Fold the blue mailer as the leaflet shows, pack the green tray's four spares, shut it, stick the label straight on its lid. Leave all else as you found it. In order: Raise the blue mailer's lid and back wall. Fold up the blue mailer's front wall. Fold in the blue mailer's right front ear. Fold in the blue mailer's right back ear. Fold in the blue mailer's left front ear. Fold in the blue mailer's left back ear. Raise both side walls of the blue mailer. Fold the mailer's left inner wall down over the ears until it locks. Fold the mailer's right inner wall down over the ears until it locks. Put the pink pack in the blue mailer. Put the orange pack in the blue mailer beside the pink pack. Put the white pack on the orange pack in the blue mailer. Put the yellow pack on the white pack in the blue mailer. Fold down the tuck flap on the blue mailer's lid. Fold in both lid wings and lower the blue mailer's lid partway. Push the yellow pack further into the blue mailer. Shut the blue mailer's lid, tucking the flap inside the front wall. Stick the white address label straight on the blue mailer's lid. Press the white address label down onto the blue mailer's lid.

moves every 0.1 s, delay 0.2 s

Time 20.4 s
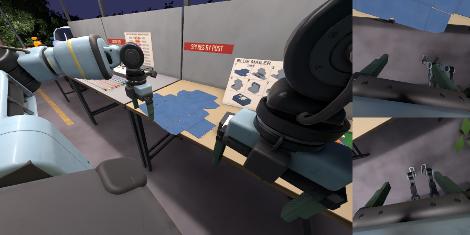C536 R531558275500600500569500427110e587517225 L464570353500600501569500427110e393522324 E546536

hold
E493501
E473504
E444508
E413512
E384516
E362519
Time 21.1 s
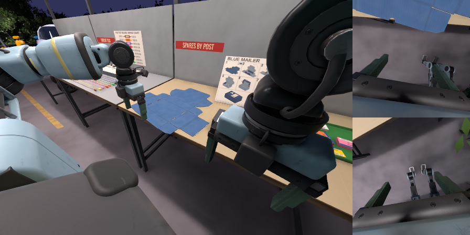C537 R527558278500600500575500434110e587516233 L453570349500600501575500434110e385521314 E541537

E347522
E341523
E344522
E356520
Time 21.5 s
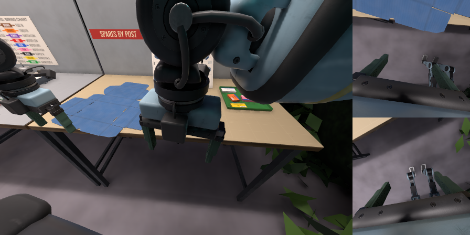C541 R496556286500600500599500483110e571515279 L396568308500600501599500483110e357520242 E510541

E376517
E403513
E436509
hold
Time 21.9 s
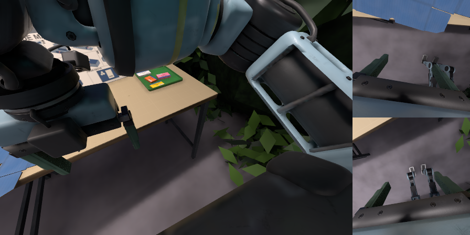C546 R462554274500600500589500545110e526513313 L369566232499600501589500545110e377518155 E473546

hold
hold
hold
hold
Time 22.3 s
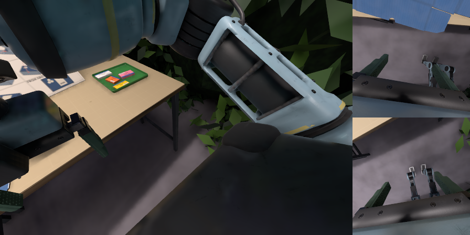C548 R453553265500600500577500564110e507512317 L371565204499600500577500564110e396517131 E460548

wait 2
R500498500 L500498500
R500492500e496503500 L500492500e501493499
R500484499e494501500 L500484500e501485499
R500478499e495495499 L500477500e502477499
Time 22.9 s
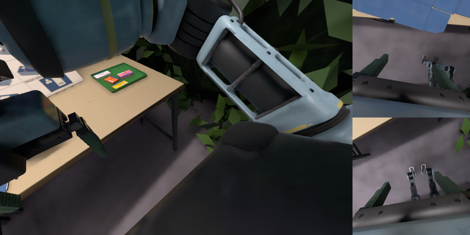C548 R453553265500600501577500564110e507512318 L371565203499600500577500564110e396517130 E460548

R501474500501500501500e497489497 L500474500500500501500e503474499
R501474500e498487497 L500474500e503475499
R500478500e499485497 L500477500501500500500e502476499
R499478500e500483497 L500478500e503474499
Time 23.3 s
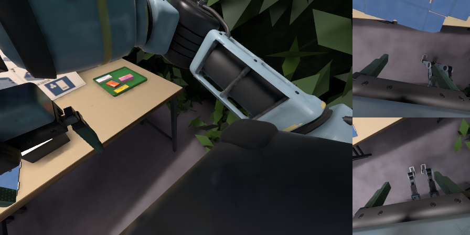C548 R452551267499600501577500564110e503518319 L370563205498600501577501564110e395516132 E460548

R500480500e501483497 L500480500e502475500
R501480500e501483497 L500480500e502474500
R500478500e501482496 L500478500e503472500
R499480500e501484496 L500480500e502473500
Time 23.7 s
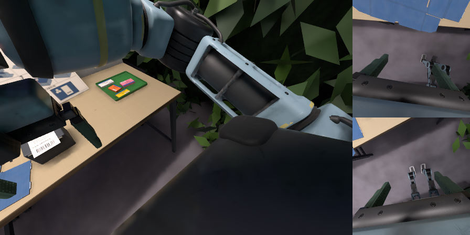C548 R450552269499600501577500564110e502522320 L368564208499600501577500564110e394516134 E460548

R500484500e502485496 L500484500e502473501
R500491500499500499500e503490497 L499491500499500500500e501477502
R499498501e501499499 L500498500e499488503
L500502500
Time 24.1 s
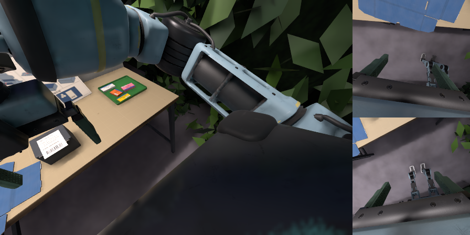C548 R447554273499600501577500564110e499525322 L364567211499600501577500564110e392515138 E460548

L500501500500500499500
hold
R501499500
hold
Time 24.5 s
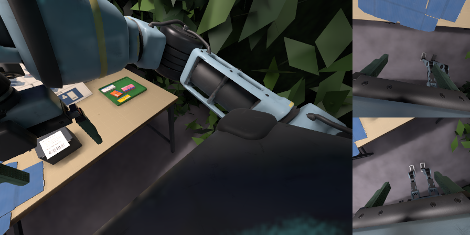C548 R446557274500600500577500564110e499527323 L364569212500600500577500564110e391514140 E460548

B501501501
B502503502
B503506502
B505509503
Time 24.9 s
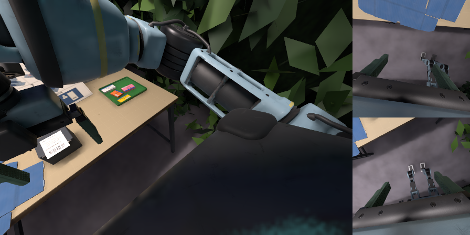C548 R446557274500600500577500564110e499527323 L364569212500600500577500564110e391514140 E460548

B506512505
B508514506
B509516507
B510518508
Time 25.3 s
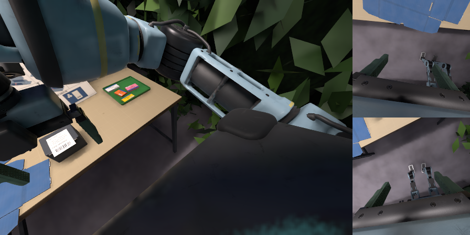C548 R446557274500600500577500564110e499527323 L364569212500600500577500564110e391514140 E460548

B511521509
B513523510
B514525511
B515527512
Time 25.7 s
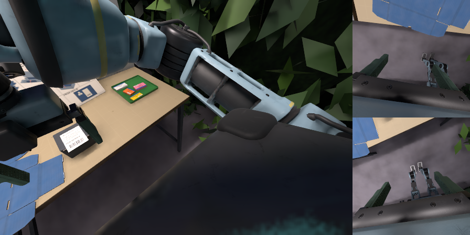C548 R446557274500600500577500564110e500527323 L364569212499600500577500564110e392514141 E460548

B516529512
B517531513
B517532514
B518534515
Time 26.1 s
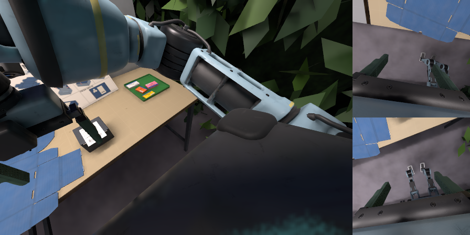C548 R446557274500600500577500564110e501527323 L364569212500600500577500564110e393514141 E460548

B519535515
B520536516
B520537516
B521539517
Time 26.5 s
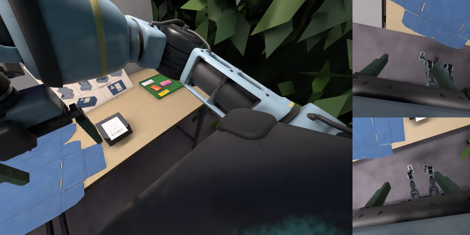C548 R446557274500600500577500564110e501527323 L364569212500600500577500564110e393514141 E460548

B522539517
B522540517
B522540517
B522541518
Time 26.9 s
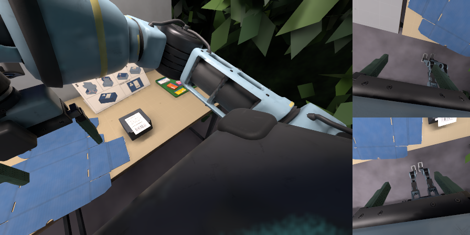C548 R446557274500600501577500564110e502527323 L364569212500600500577500564110e393514141 E460548

B522541518
B522541517
B522540517
B522540517
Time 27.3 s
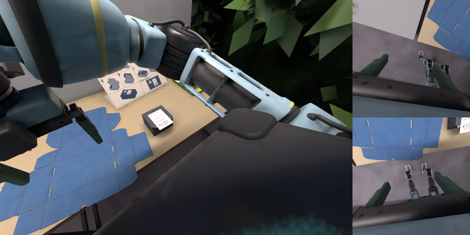C548 R446557274500600500577500564110e499527323 L364569212500600500577500564110e391514140 E460548

B522540517
B521539517
B520538517
B520537516
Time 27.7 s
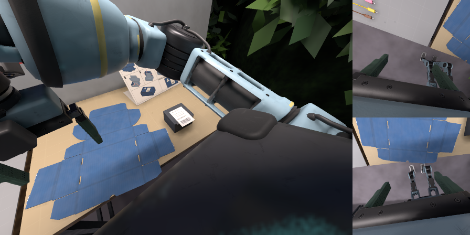C548 R446557274500600500577500564110e499527323 L364569212500600500577500564110e391514140 E460548

B520536516
B519535515
B518533514
B518532514
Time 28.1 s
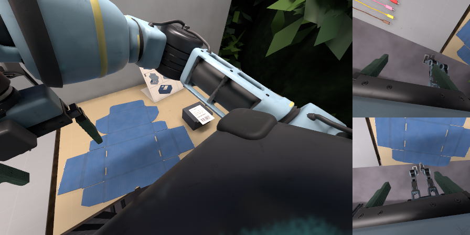C548 R446557274500600500577500564110e499527323 L364569212500600500577500564110e391514140 E460548

B517530513
B515528512
B514526511
B513524511
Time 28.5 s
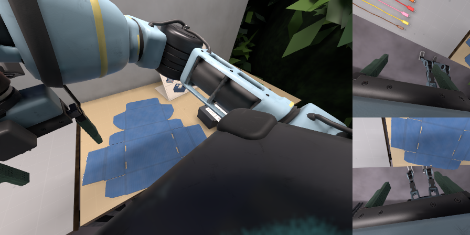C548 R446557274500600500577500564110e501527323 L364569212500600500577500564110e393514141 E460548

B512522510
B511520509
B510517507
B509515506
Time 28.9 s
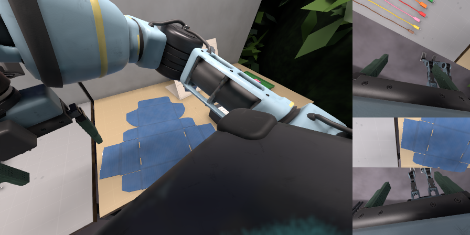C548 R446557274500600500577500564110e500527323 L364569212500600500577500564110e392514141 E460548

B507513505
B505510505
B504508504
B503505502
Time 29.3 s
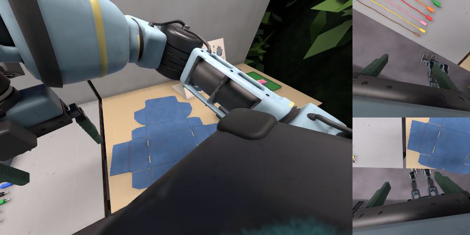C548 R446557274500600500577500564110e500527323 L364569212500600500577500564110e392514140 E460548

B502503501
hold
hold
R501501501500501500500 L499502500500502501490
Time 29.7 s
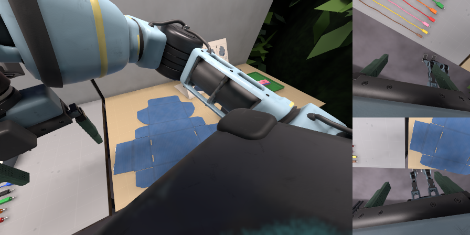C548 R446557274500600500577500564110e499527323 L364569212500600500577500564110e391514140 E460548

R501505510500505500500e507496505 L492515501501510507500
R500510519500510500500e515491510 L484530503503520514500
R500511523500512500500e519489512 L481537509505529518500
R501512524500513499500e518491511 L482536515507533521500
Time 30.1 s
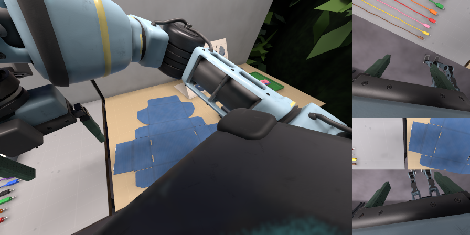C548 R446558277500600501580500560110e500527324 L361573213493600502583505556100e391516139 E460548

R502513526500513499500 L486530521508533521500
R502513528500514500500 L491522528509533521500e502519492
R502515531500516500500 L497516536510536523500e504497495
R502517534500518500500 L504510544512539525500
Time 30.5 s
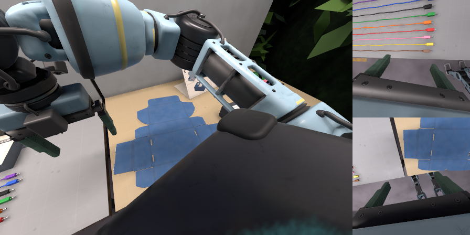C548 R447563288501600500590499543110e508524329 L354587220469593521595529515100e389534134 E460548

R502519535499519499500 L512503551515540527500
R501518535500518499500 L520496555518540528500
R501517536500518500500 L530488558519540529500
R502517535500518500500 L537482556520539529500
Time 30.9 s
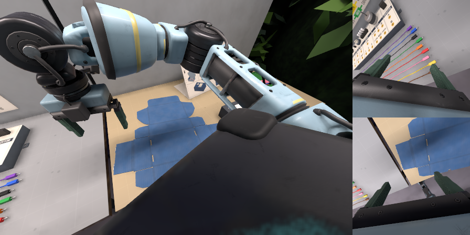C548 R448572304502600499599498514110e516530335 L358590242461566564567569470100e389538132 E460548

R502518535500518500500 L545477553522537529500
R501518534500518499500 L550474548522535529500
R501516531500516499500 L550475540521532527500
R501513527500514500500 L546478531519527524500
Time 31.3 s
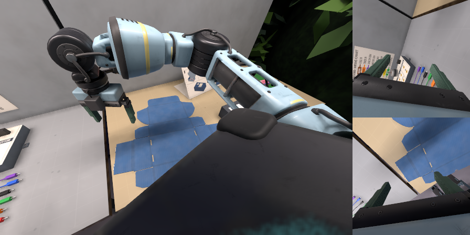C548 R448579318502600499600498490110e520533338 L374583262480533592519594470100e388552135 E460548

R502512525501513500500 L545482525518525523500
R502514528501515500500 L552484523519527525500
R501516531500516500500 L560486521521529528500
R502518535500518499500 L566493519522532531500
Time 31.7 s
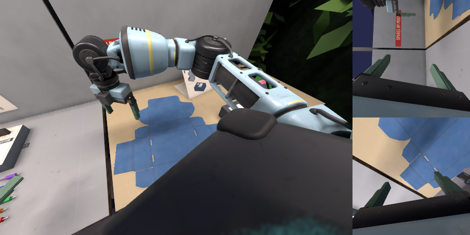C548 R449586331502600498594497466110e524537340 L398573277519502598471595504100e384566146 E460548

R502518535500518499500 L567501517521533533500
R501517535500518500500 L566511515520534535500e486503556
R501517533500517500500 L559519513517532534500
R502511522500512500500 L536515509510521523500
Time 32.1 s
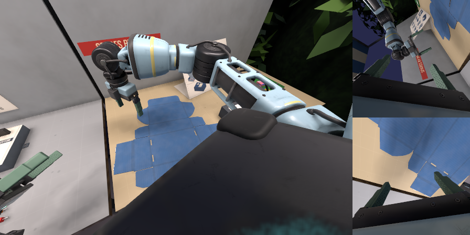C548 R450593346503600497581496442110e525541341 L427573284564494577443564552100e378570167 E460548

R501504508 L512506503
L501501499500501501500
hold
hold
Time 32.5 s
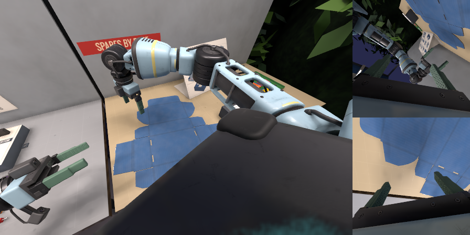C548 R451596352503600496575496434110e524543340 L436577286578503563443547568100e377569177 E460548

hold
L499499501
R499499500
hold
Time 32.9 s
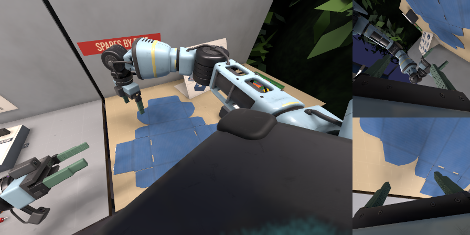C548 R451596351503600496575496434110e525543340 L436577287578502563443547568100e377569177 E460548

L500500501
hold
hold
R501507513500506500500 L518517508505513516500
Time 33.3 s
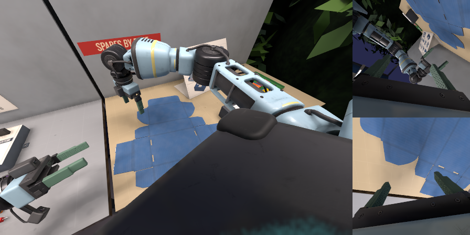C548 R450596352503600497575496434110e524543340 L436577287578502563443547568100e377569177 E460548

R501513525500513500500 L534535517509526533500
R502515529500514499500 L533544527507530541500
R502513526500513499500 L521545531504528544500
R501511523501513500500 L507542534500525546500e520452581
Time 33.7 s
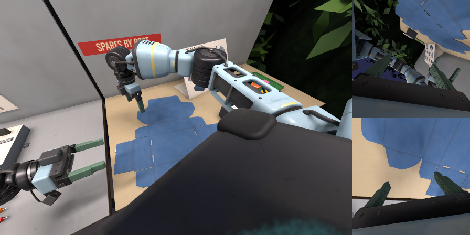C548 R451600358503600496567495425110e524544340 L445586292587523544451524584100e377567190 E460548

R500513521501511500500 L496536535497520544500
R500519515500507500500 L494530524497511529500
R499526507 L498529509
R497528503 L499529499500500502500
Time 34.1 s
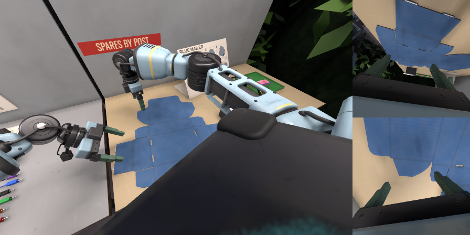C548 R451606368503600496553495415110e520547339 L448603307566574516476500597100e385550223 E460548

R496528502 L499528498
R498528503 L500528500
R499527504 L501526500
R499517502 L501516500
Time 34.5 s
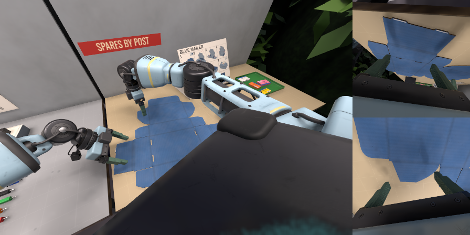C548 R450618370503600495552494415110e517553337 L447616307562577515477500597100e388553229 E460548

hold
hold
hold
hold
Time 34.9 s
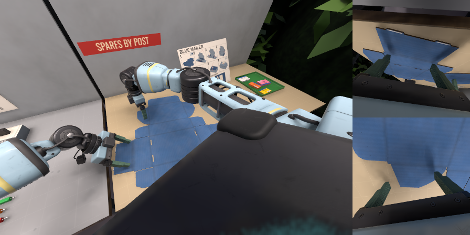C548 R450624370503600495552495415110e515557335 L447621307562577515476500597100e389558229 E460548

hold
hold
L500500499
hold
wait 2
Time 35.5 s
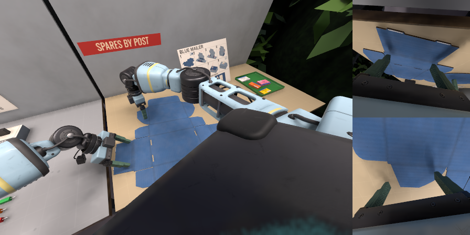C548 R450624370503600495552495415110e515557335 L447621307562577516476500597100e389558229 E460548

R504509499 L501509502
R507517497 L502517504
R505514498 L502514503
R501504499
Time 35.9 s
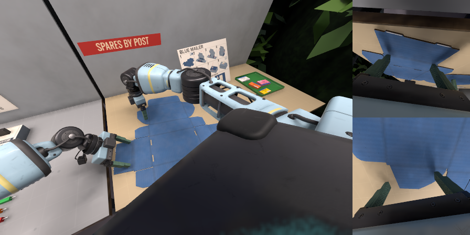C548 R451626370503600496552495415110e515557336 L448624308562577515476500597100e389558229 E460548

L501507501499500500500
hold
hold
R502502497 L501512501
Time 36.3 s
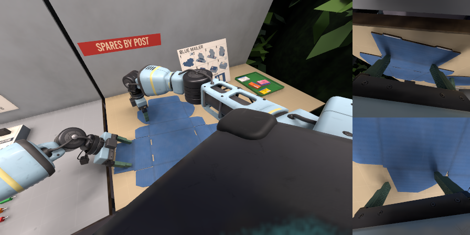C548 R452628370502600497552496414110e517559337 L448625308563576516476499597099e390560230 E460548

R504501494 L501516501
R504501494
R503502496
R502502497
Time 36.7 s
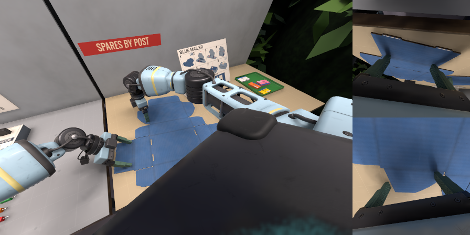C548 R453628368502600497552496415110e519559338 L448625309563576516476499597099e390561231 E460548

R503501497
R502501497
R501501497 L500517501
hold
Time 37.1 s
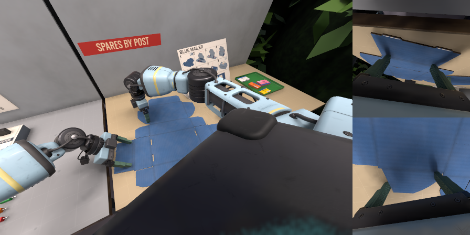C548 R454628368502600497552497414110e521558339 L448625308564575516477499597099e390561230 E460548

hold
R500503497
R500504498
R500502498
R500499498499500500500
R500497498501500501500
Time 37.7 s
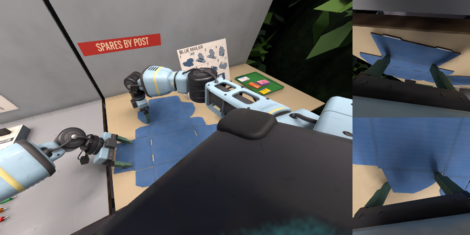C548 R454628368502600497552497414110e521559339 L448625309564575516477499597099e390561230 E460548

R500495498503499502500
R500493497505499503500e515490506
R501491496507500504500
R501489495509499505500
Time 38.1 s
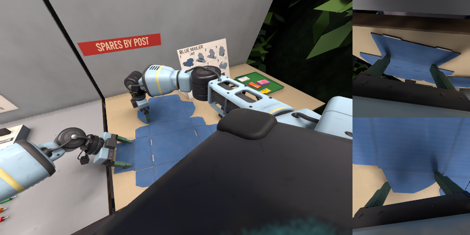C548 R454626368499600503552503415110e524558340 L448625309564575516477499597099e390561230 E460548

R501488494511499506500
R501488493511499506500
R502488492511498506500
R502490492510498506500
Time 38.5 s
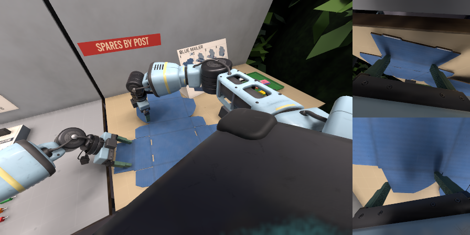C548 R454620367490597520551522417110e532553343 L448625309564575516477499597099e390561230 E460548

R502492492509498505500
R502494492507499504500
R502496493504499503500
R502500495501499501500
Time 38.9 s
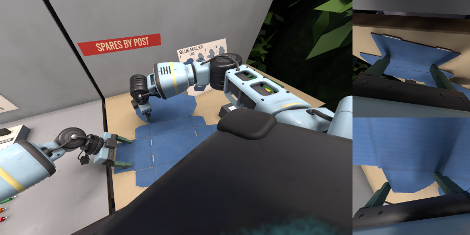C548 R454615365481591537550541424110e539550345 L448625309564575516477499597099e390561230 E460548

R501503497
hold
hold
R500505499497500498500
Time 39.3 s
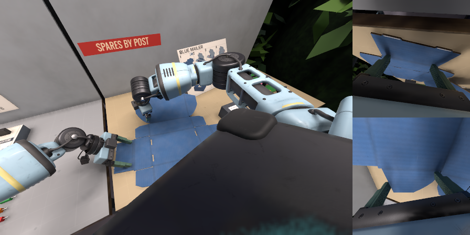C548 R455613364478589540549545426110e541549345 L448625309564575516477499597099e390561230 E460548

R500506500495500497500
R500509501493501496500
R499512502490501495500
R499514503488501493500
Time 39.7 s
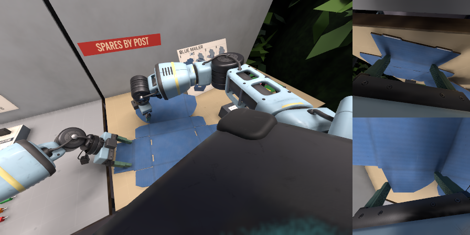C548 R454615365481592535550540423110e540550345 L448625309564575516477499597099e390561230 E460548

R498516503486501492500
R498517503486501492500
R498516502486501493500
R498514501487500494500
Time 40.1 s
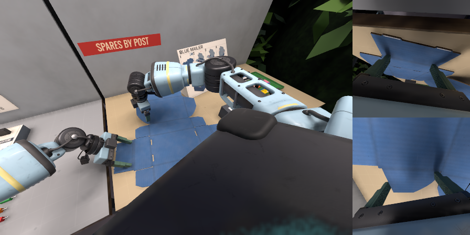C548 R454620366490597521551523417110e535551344 L448625309564575516477499597099e390561230 E460548

R499512500490500495500
R497509502493500496500
R496506504495500497500
R495504506494500497500
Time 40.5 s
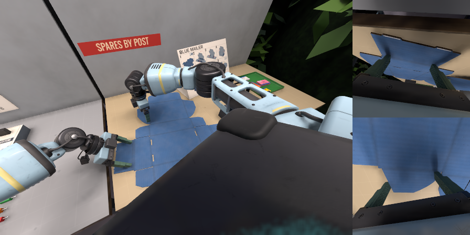C548 R454624367497600505552506415110e527555342 L448625309564575516477499597099e390561230 E460548

R495503507493500496500
R497505504
R499506501
R502505499
